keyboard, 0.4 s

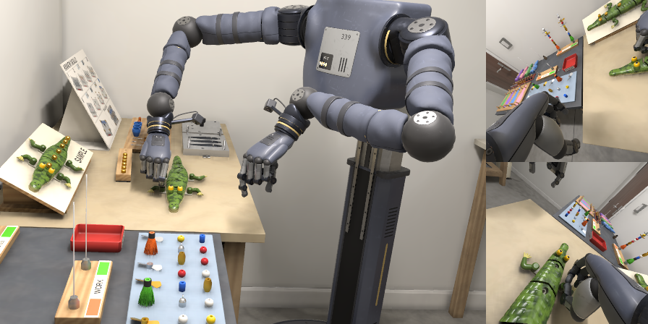R -171 509 1380, 1 100 -4, 8 -4 -100, 0, tips 18 40 104, 19 55 107, 7 43 69, -10 40 62, -21 40 55. L 69 425 1188, 0 100 0, 81 0 59, 34, tips 15 -13 124, 15 -80 125, 6 -43 74, -10 -41 66, -21 -39 60. Base. Camera 527, 3 29 96, 100 -9 0

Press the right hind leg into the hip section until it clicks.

R> a11 r14 w70 thumb 7 38 -27 index 8 -33 -25 middle 0 -1 -1 ring 0 0 -4 little 1 0 -3
